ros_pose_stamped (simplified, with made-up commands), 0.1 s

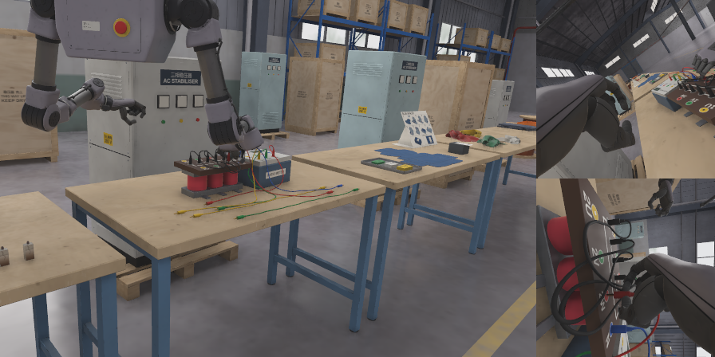R 532 -221 160, 75 9 -65, 11 96 26, 0, tips 14 35 108, 22 55 109, 5 45 63, -12 43 56, -28 40 51. L 512 172 285, 43 -43 -80, -61 51 -60, 10, tips 15 -29 108, 22 -64 109, 5 -44 75, -11 -40 66, -27 -37 59. Base. Camera -1229 -610 552, 96 12 -26, 14 -99 7
right_pose: {position: {x: 0.5324, y: -0.2214, z: 0.1595}, orientation: {x: 0.106, y: 0.903, z: 0.099, w: 0.405}}
right_gripper: {position: 0.0000}
right_thumb: {thumb_x: 0.0138, thumb_y: 0.0354, thumb_z: 0.1082}
right_index: {index_x: 0.0216, index_y: 0.0553, index_z: 0.1092}
right_middle: {middle_x: 0.0050, middle_y: 0.0448, middle_z: 0.0625}
right_ring: {ring_x: -0.0118, ring_y: 0.0429, ring_z: 0.0558}
right_little: {little_x: -0.0277, little_y: 0.0401, little_z: 0.0505}
left_pose: {position: {x: 0.5124, y: 0.1717, z: 0.2848}, orientation: {x: -0.393, y: 0.862, z: -0.299, w: 0.112}}
left_gripper: {position: 0.0099}
left_thumb: {thumb_x: 0.0152, thumb_y: -0.0289, thumb_z: 0.1080}
left_index: {index_x: 0.0224, index_y: -0.0638, index_z: 0.1091}
left_middle: {middle_x: 0.0050, middle_y: -0.0438, middle_z: 0.0746}
left_ring: {ring_x: -0.0113, ring_y: -0.0399, ring_z: 0.0664}
left_little: {little_x: -0.0270, little_y: -0.0374, little_z: 0.0593}
base: {forward: 0.0000, left: 0.0000, turn_left: 0.000}

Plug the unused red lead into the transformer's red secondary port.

right_pose: {position: {x: 0.5273, y: -0.2228, z: 0.1592}, orientation: {x: 0.108, y: 0.909, z: 0.098, w: 0.390}}
right_thumb: {thumb_x: 0.0180, thumb_y: 0.0531, thumb_z: 0.0981}
right_index: {index_x: 0.0206, index_y: 0.0382, index_z: 0.0981}
right_middle: {middle_x: 0.0050, middle_y: 0.0448, middle_z: 0.0624}
right_ring: {ring_x: -0.0117, ring_y: 0.0426, ring_z: 0.0552}
right_little: {little_x: -0.0275, little_y: 0.0401, little_z: 0.0505}
left_pose: {position: {x: 0.5122, y: 0.1717, z: 0.2845}, orientation: {x: -0.393, y: 0.862, z: -0.299, w: 0.112}}
left_gripper: {position: 0.0101}
left_thumb: {thumb_x: 0.0151, thumb_y: -0.0290, thumb_z: 0.1080}
left_index: {index_x: 0.0227, index_y: -0.0642, index_z: 0.1092}
left_middle: {middle_x: 0.0050, middle_y: -0.0437, middle_z: 0.0749}
left_ring: {ring_x: -0.0113, ring_y: -0.0402, ring_z: 0.0668}
left_little: {little_x: -0.0275, little_y: -0.0373, little_z: 0.0594}
